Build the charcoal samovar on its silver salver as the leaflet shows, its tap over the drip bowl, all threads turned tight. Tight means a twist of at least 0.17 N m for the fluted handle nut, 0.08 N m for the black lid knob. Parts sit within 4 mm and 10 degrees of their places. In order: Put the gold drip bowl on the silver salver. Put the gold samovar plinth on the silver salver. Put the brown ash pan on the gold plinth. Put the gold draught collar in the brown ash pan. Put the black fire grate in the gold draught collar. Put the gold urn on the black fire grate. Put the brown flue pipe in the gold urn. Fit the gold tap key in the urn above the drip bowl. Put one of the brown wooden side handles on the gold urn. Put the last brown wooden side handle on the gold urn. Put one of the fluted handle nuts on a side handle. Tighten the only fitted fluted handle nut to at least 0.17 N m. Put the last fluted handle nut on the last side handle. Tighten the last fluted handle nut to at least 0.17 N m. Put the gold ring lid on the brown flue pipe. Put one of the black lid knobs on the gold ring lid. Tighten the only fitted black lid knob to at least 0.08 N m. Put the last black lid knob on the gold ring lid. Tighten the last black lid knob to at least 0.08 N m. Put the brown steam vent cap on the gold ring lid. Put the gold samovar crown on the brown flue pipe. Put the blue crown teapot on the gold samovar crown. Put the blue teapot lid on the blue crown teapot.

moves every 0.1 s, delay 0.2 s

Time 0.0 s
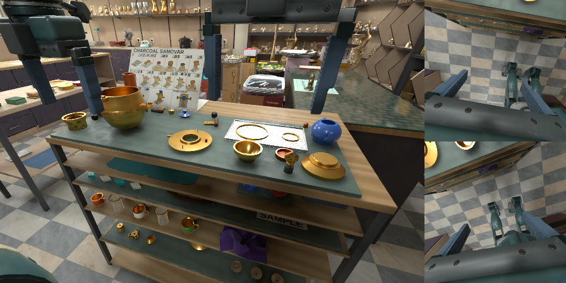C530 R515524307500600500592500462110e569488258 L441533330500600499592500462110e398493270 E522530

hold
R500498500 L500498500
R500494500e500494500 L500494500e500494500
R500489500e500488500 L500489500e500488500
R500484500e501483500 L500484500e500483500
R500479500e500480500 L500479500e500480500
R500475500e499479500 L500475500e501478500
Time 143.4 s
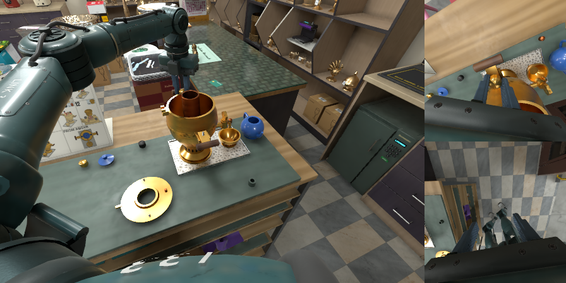C544 R597564271500600500554500416072e630521205 L475591397501600500593499464024e437537332 E523544

L500500500499553501500
L500500500500553501500
L500500500500553501500
L500500499499553501500
L500500499499554501500e499499499
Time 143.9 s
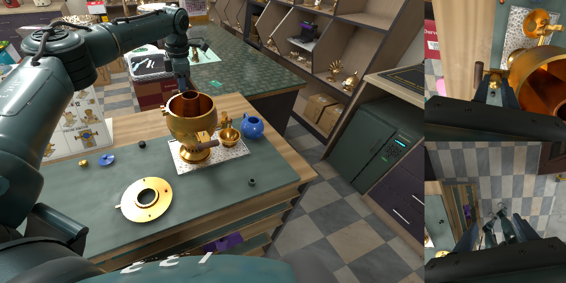C544 R597564271500600500554500416072e630521205 L475590397500600500518500402024e437537332 E523544

L500500499499554501500
L500500499499554501500
L500500499499553501500
L500500499499553501500e501499501
L500500499498553501500
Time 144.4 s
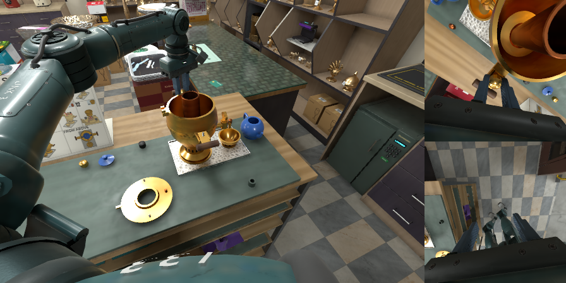C544 R597565271500600500554500416072e630521205 L475591397500600501425500434024e437538332 E523544

L500500499499550501500
L500500499499545501500
L500500500499531501500
L500500500500514501500
hold
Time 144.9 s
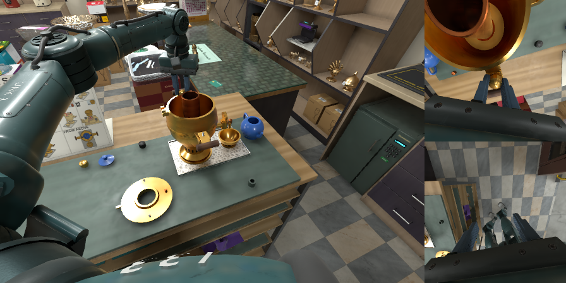C544 R597565271500600500554500416072e630521204 L475591397500600500403500523024e437538332 E523544

hold
L500500499500483500510e500497500
L500500500500465500507
L500500500501454500500
L500500500501448500500
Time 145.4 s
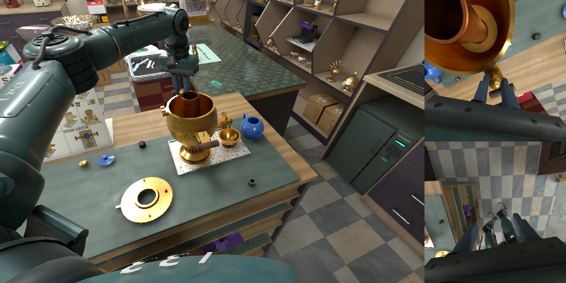C544 R597565271500600500554500416072e630521204 L475591397500600500403500525025e437538332 E523544

L500500500501446500500e501496500
L500500500501447500500
L500499500501447499500
L500500500500446499500
L500500500500446499500e501498500
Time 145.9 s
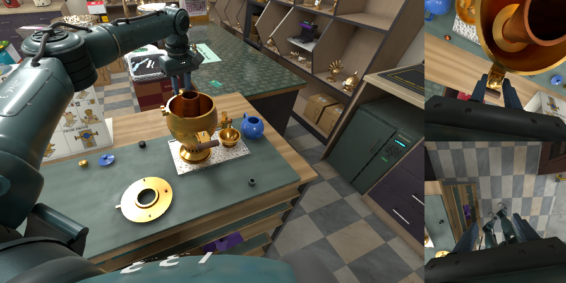C544 R597565271500600500554500416072e630521205 L475591397499600500424500435031e437537332 E523544

L500500500501446499500
L500500500501447500500
L500501500501446500500
L500500500501446499500e499498500
L499500500501447499500
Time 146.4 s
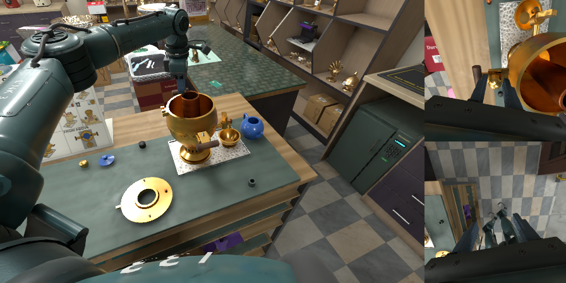C544 R597565271500600500554500416072e630521205 L475591397500600500516500401031e437537332 E523544

L500499500500447499500
L500500500500446499500e501499500
L500500500501446500500
L500500500501447500500
L500501500501446499500e500498500
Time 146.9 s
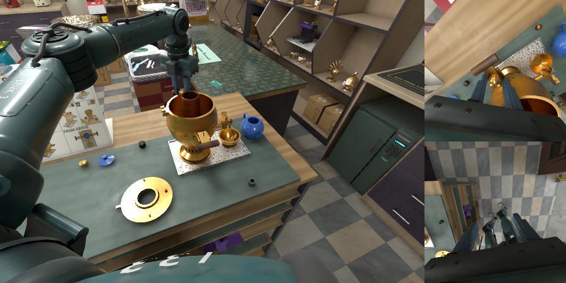C544 R597565271500600500554500416072e630521205 L475591397500600500593500463031e437537332 E523544

L500500500501446499500
L500499500501447499500
L500500500501448499500
L500500500500452499500e501498500
L500500500500461499500
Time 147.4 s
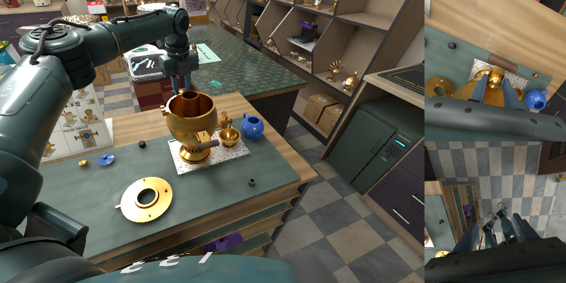C544 R597564271500600500554500416072e630521205 L475590397500600500580500560031e437536332 E523544

L500500500501477500500
L500500500
hold
hold
L500500500500500500490
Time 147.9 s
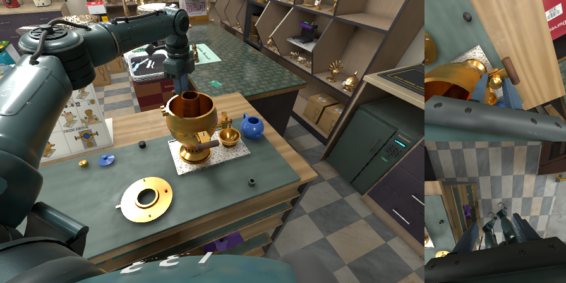C544 R597565271500600500554500416072e630521205 L475591397500600500534500594031e437536332 E523544

hold
hold
L500500500500500500494
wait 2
L500500500500503500500
L500500500499518500500
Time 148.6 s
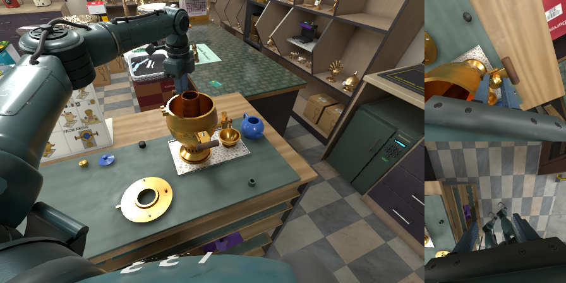C544 R597565271500600500554500416072e630521205 L475591397500600500534500594024e437536332 E523544

L500500500499534500500
L500500500499544501500
L500500500499551501500e500499499
L500500500499553501500
L500500500499553501500
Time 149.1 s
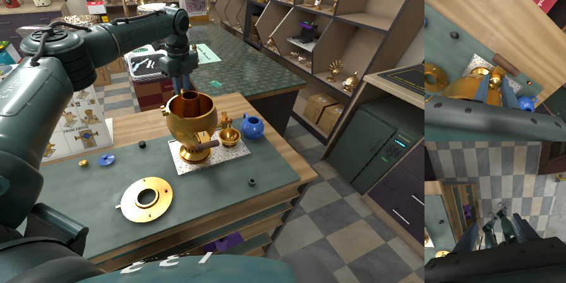C544 R597565271500600500554500416072e630521205 L475591397500600500578500562024e437537332 E523544

L500500500499554501500
L500500500499554501500e502497500
L500500500499553501500
L500500500499553501500
L500500500499554501500
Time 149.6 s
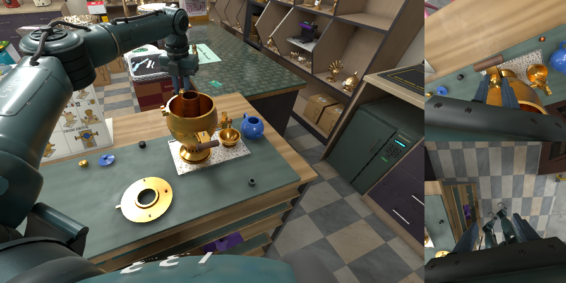C544 R597565271500600500554500416072e630521205 L475591397501600500594499465024e437536332 E523544

L500500500500554501500
L500500500500554501500e500498500
L500500500500554501500
L500500500500553501500
L500501500500554501500
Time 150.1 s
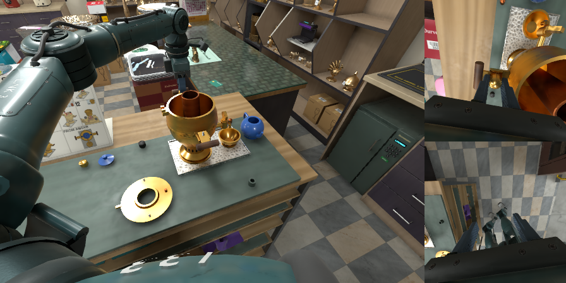C544 R597564271500600500554500416072e630521205 L475591397500600500519500402024e437537332 E523544

L500501499499554501500
L500501499499554501500e501499501
L500500499499553501500
L500500499499554501500
L500500499499554501500
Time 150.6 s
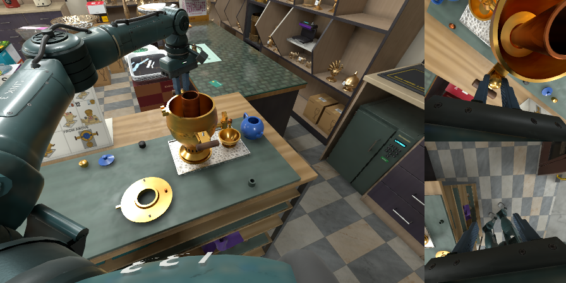C544 R597565271500600500554500416072e630522205 L475591397500600500426500433024e437538332 E523544

L500500499499553501500e501500501
L500500499499548501500
L500500500499539501500
L500500500499523501500
hold
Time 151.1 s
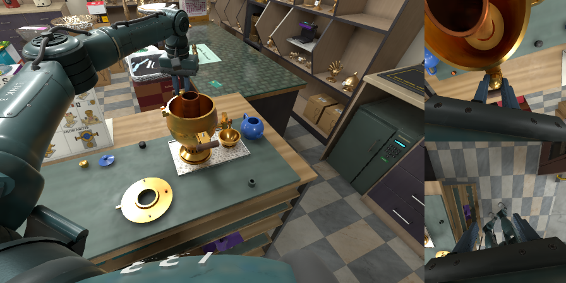C544 R597565271500600500554500416072e630522204 L475591397500600500402500522024e437538332 E523544

hold
hold
L500500500500483500510
L500500500501465500507e500496500
L500500500501454500500
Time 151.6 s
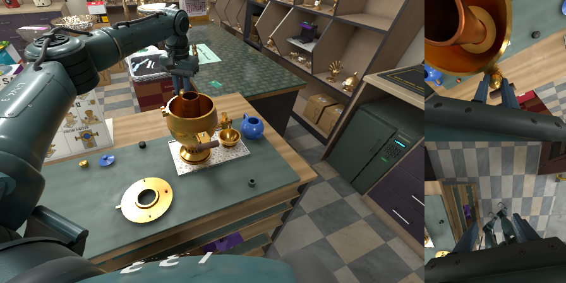C544 R597565271500600500554500416072e630522205 L475591397500600500405500531024e437539332 E523544

L500500499501449500500
L500500500500447500500
L500500500500446499500e501498500
L500500500501446499500
L500500500501447500500
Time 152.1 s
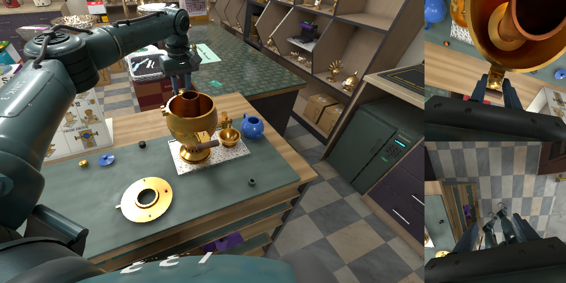C544 R597565271500600500554500416072e630521205 L475591397500600499418499443031e437538332 E523544

L500500500501446500500
L500500500501446499500e499497500
L499500500501446499500
L500499500501447499500
L500500500500447499500
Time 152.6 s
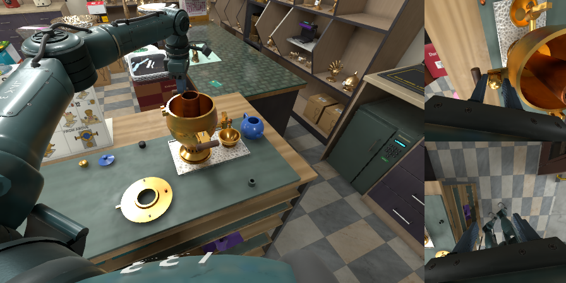C544 R597565271500600500554500416072e630521205 L475591397500600500506500400031e437537332 E523544

L500501500500447499500e501498500
L500501500501446500500
L500499500501446500500
L500500500501446499500
L500500500501446499500e499499500
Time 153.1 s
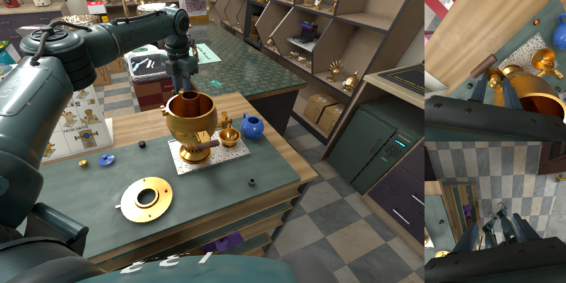C544 R597565271500600500554500416072e630521205 L475591397500600500588501453031e437536332 E523544

L500500500500447499500
L500500500501446499500
L500501500501446500500e500497499
L500500500501448499500
L500499500501453499500
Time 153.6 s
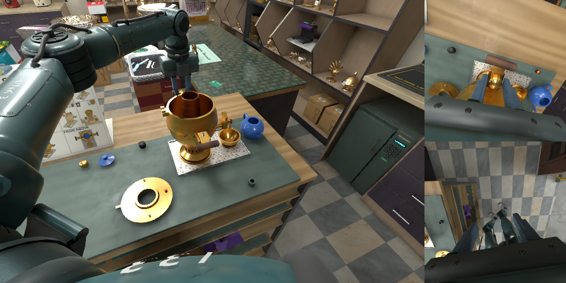C544 R597565271500600500554500416072e630521205 L475591397500600500586500551031e437537332 E523544

L500500500500460499500
L500500500500477500500
L500500500500493500500
L500500500500499500500
L500500500
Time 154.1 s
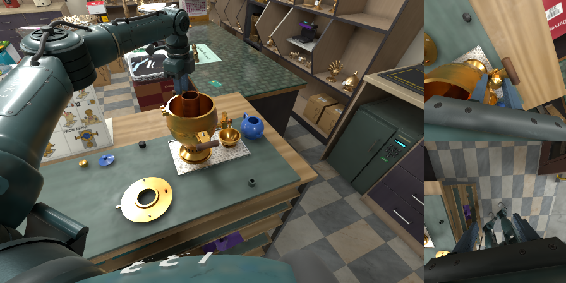C544 R597565271500600500554500416072e630521205 L475591397500600500535500594031e437536332 E523544

L500500500500500500495
hold
L500500500500500500495
L500500500500501500495
L500500500500501500495
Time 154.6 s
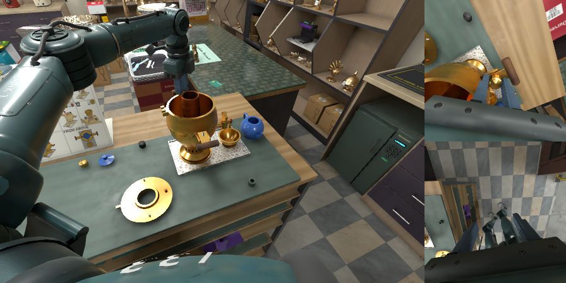C544 R597565271500600500554500416072e630521205 L475591397500600500534500594024e437536332 E523544

L500500500500500500500
L500500500500502500495
L500500500500517500500
L500500500499534500500e500498499
L500500499499545501500
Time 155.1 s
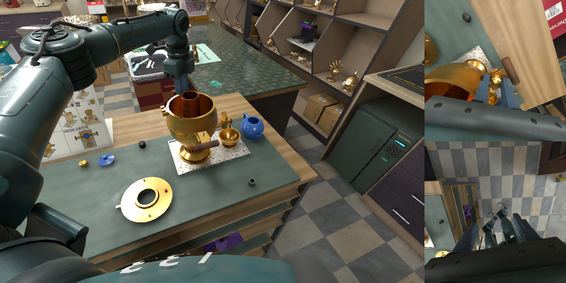C544 R597565271500600500554500416072e630521205 L475591397500600500539500592024e437536332 E523544

L500500499499550501500
L500500499499553501500
L500500499499553501500e500500500
L499500500499553501500
L499500500499553501504
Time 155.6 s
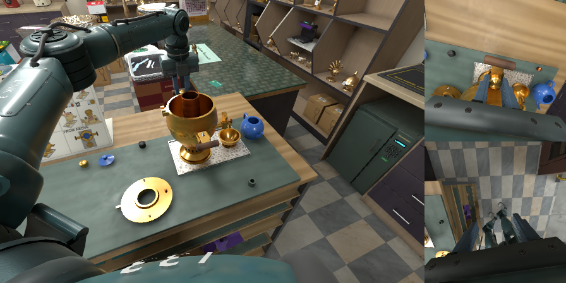C544 R597565271500600500554500416072e630521204 L475591396500600500597500526024e437537332 E523544

L499500500499554501500e501498500
L499500500499553501500
L500500500499553501500
L500500500499553501500
L500500500500553501500
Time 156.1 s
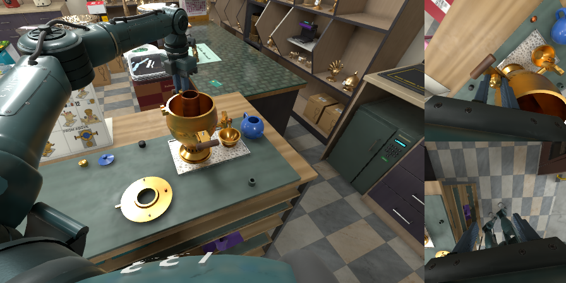C544 R597564271500600500554500416072e630521205 L475591396501600500573500432023e436536332 E523544

L500500500500551501500e500498500
L500500499500544502500
L500500499500535502500
L500500499499530501500
L500500499499529500500
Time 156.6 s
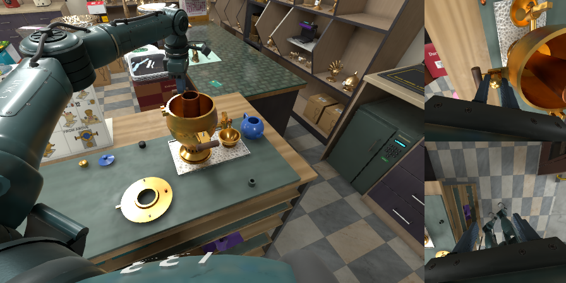C544 R597565271500600500554500416072e630521204 L475591396500600500490500400023e436537332 E523544

L500500499499529500500
L500500499499528501500
L500500499499528501500
L500500499499529501500e500499499
Re501503501 L500500499499529500500
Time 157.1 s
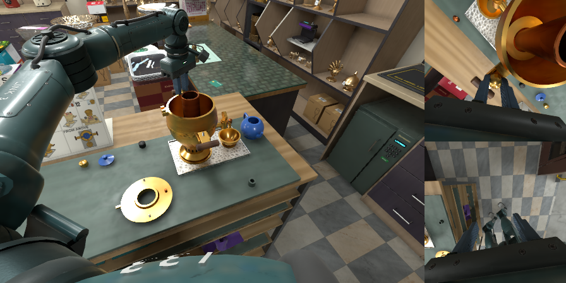C544 R597565271500600500554500416072e630521204 L475591397500600500440500420023e437538332 E523544

L500500498499529500500
L499500498499529501504
L498500499500526501504e499497500
L498500499500516501504
hold
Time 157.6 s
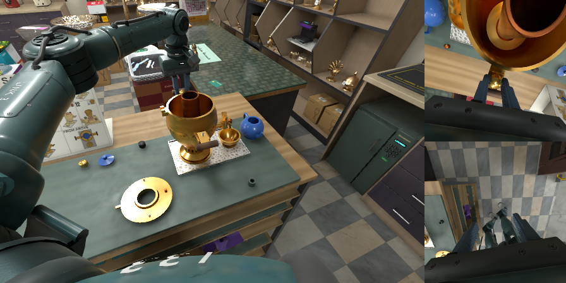C544 R597565271500600500554500416072e630522205 L475591397500600500408500461025e437538332 E523544

L499500499
hold
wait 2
L499500499499510500500
L499500499499521500500
L499500500499523501500
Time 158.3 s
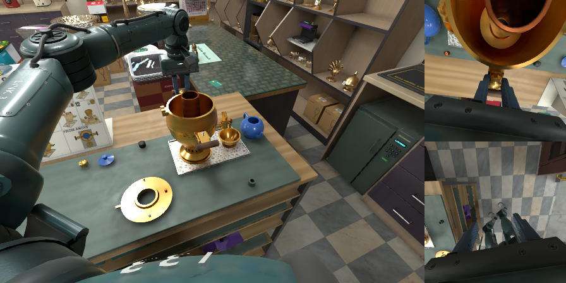C544 R597565271500600500554500416072e630522205 L475591396500600501405500470024e436537332 E523544

L499500500500520501500
L499500500500511500504
hold
hold
L499500499500501501500
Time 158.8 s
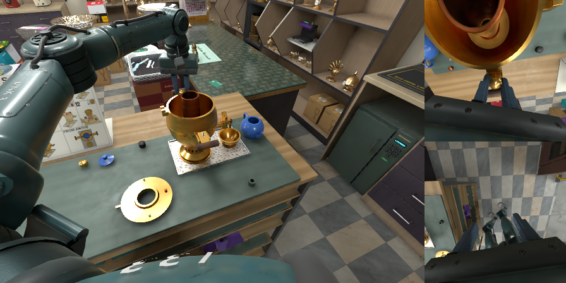C544 R597565271500600500554500416072e630522205 L475591397500600500400500503023e436538332 E523544

hold
hold
L499500499499501501510
L499500499499501501509
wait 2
L500493501
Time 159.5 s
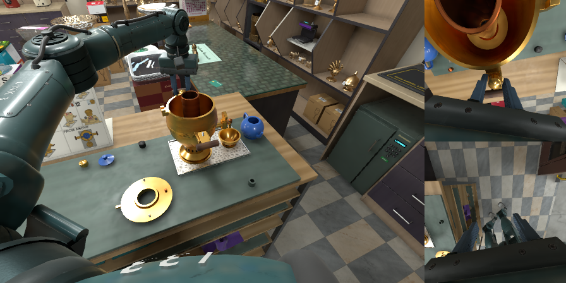C544 R597565271500600500554500416072e630522205 L475591396500600500400500504032e437538332 E523544

L500480501
L501471500
L501470499
L500478499
L500491500
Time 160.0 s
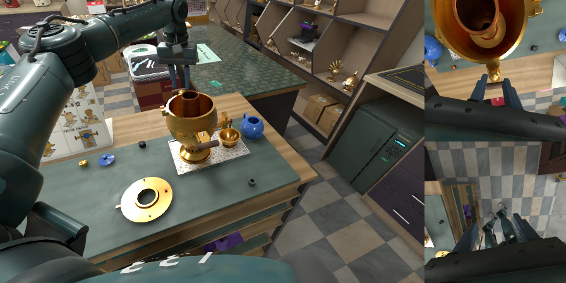C544 R597565271500600500554500416072e630522205 L475582396499600500400499505032e438535332 E523544

hold
hold
hold
B501499504
B503496515
B506492531
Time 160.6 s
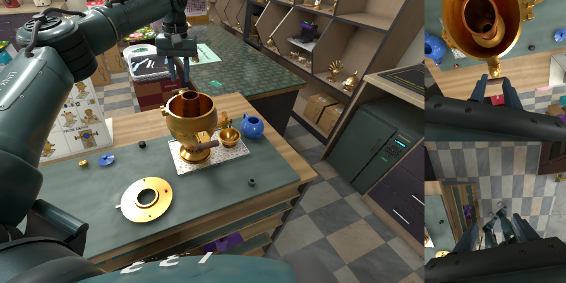C544 R597565271500600500554500416072e630522205 L475578396499600500400499505032e439532332 E523544

B508487546
B511484558
B513482565
B514482568
B513482566
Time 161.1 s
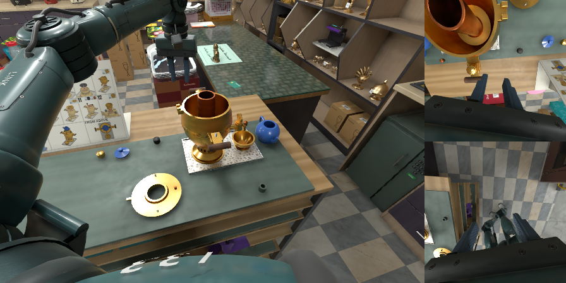C544 R597565271500600500554500416072e630522205 L475578396499600500400499505032e439532332 E523544

B512484561
B510486552
B507490540
B504494525
hold
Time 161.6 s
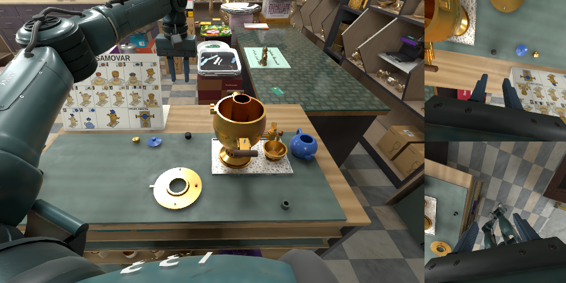C544 R597565271500600500554500416072e630522205 L475578396499600500400499505032e439532332 E523544

hold
hold
hold
hold
L489511498500491500506
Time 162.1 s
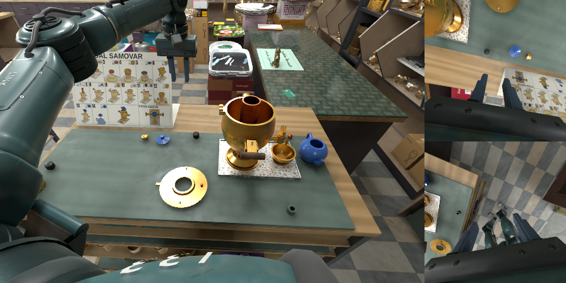C544 R597565271500600500554500416072e630522205 L475578396499600500400499505032e439532332 E523544

L478524496500482500500
L469533495500476499500
L465537494501472499500
L463539494501470500500
L464538494500470500500
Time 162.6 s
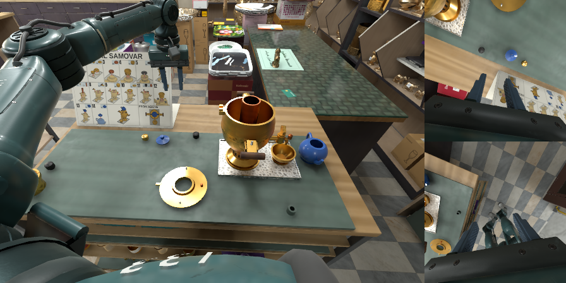C544 R597565271500600500554500416072e630522205 L467587395500600499402500481038e430537330 E523544

L464538493500470499500e474512489
L463539493500470499500e476511488
L464538494500471500500e481512489
L466538494501472500500e483512490
L476533496501480500500
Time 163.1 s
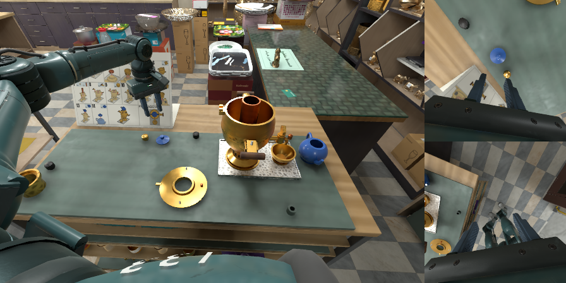C544 R597565271500600500554500416072e630522205 L446608391500600500428500430038e414545324 E523544

L486527497500489500500
L495515499
L499504500500499500500
hold
hold
